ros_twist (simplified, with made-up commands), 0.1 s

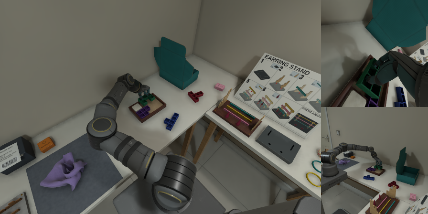R 541 -227 859, 0 0 -100, 1 -100 0, 16, tips 12 19 104, 13 59 105, 5 37 53. Base. Camera -1 109 1506, 49 -42 -76, -65 -76 0

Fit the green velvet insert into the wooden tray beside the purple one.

twist: {linear: {x: 0.000, y: 0.000, z: -0.020}, angular: {x: 0.00, y: 0.00, z: 0.00}}
gripper: {position: 0.001}
thumb: {thumb_x: 0.000, thumb_y: 0.000, thumb_z: 0.000}
index: {index_x: 0.000, index_y: 0.000, index_z: 0.000}
middle: {middle_x: 0.000, middle_y: 0.000, middle_z: 0.000}
cmd_vel: {linear: {x: 0.000, y: 0.000}, angular: {z: 0.00}}
